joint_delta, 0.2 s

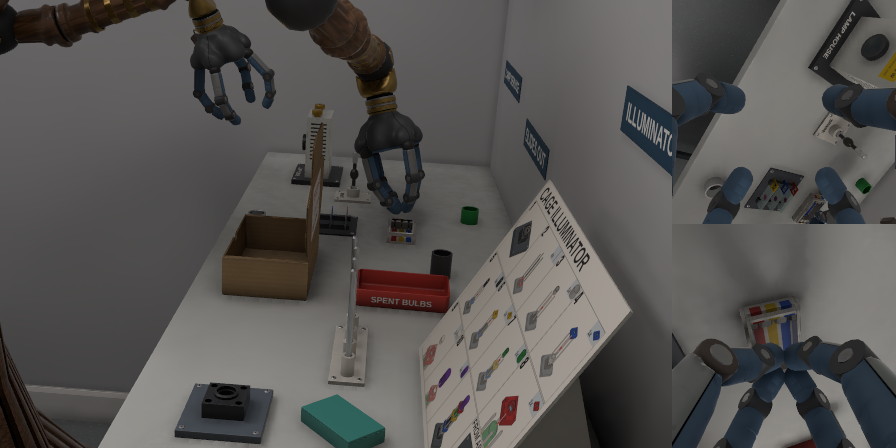R joints 19 51 -90 63 36 -83 135, 738 -134 62, 12 -32 -94, 11 -94 33, 7, tips 0 -13 179, 13 0 178, 0 14 179, -13 0 179. L joints -73 -24 56 127 10 -90 -104, 544 230 190, 40 -1 -92, 59 77 25, 89, tips 0 55 179, 55 0 179, 0 -55 179, -55 0 179. Torso joints 628. Base. Camera -119 -1523 565, 43 84 -32, 90 -44 5

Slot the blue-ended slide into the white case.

R525497499551515485497512t500493500i507500500m500505500r493500500 L500500499500500500500501i500500500m500500500r500500500 B500500500
